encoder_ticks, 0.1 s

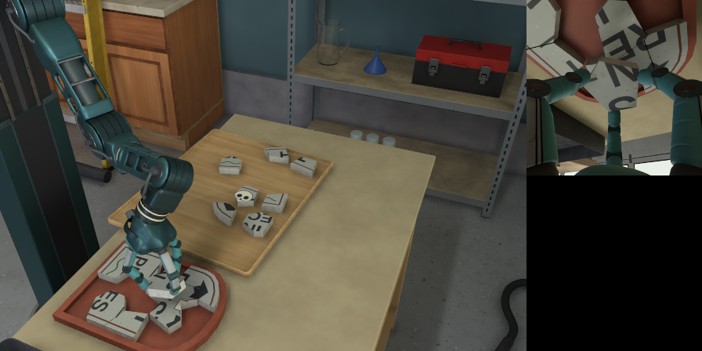R joints 23 42 62 -35 -113 -64, 542 -257 98, 19 -8 -98, 83 55 12, 64, tips 0 -41 152, 35 20 152, -35 20 152. Torso joints 718. Base. Camera 1062 -829 899, -36 72 -59, 90 44 -2
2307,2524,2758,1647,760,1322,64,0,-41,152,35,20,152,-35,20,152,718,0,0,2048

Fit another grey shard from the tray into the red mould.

2341,2525,2706,1608,773,1196,50,0,-30,150,24,11,149,-24,10,149,718,0,0,2048
